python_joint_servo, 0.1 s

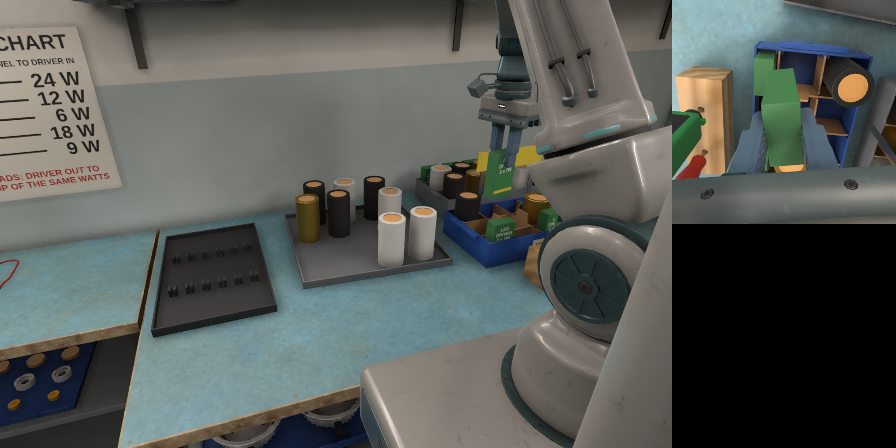R joints -13 29 -50 104 25 60 32, 495 -202 227, -1 0 -100, 98 21 -1, 25. Torso joints 509. Base. Camera -161 333 486, 86 -24 -45, -28 -96 -3
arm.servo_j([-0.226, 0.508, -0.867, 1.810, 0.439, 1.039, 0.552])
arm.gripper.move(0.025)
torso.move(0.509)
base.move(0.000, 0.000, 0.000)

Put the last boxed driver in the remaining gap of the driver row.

arm.servo_j([-0.131, 0.556, -0.881, 1.802, 0.486, 1.022, 0.547])
arm.gripper.move(0.000)
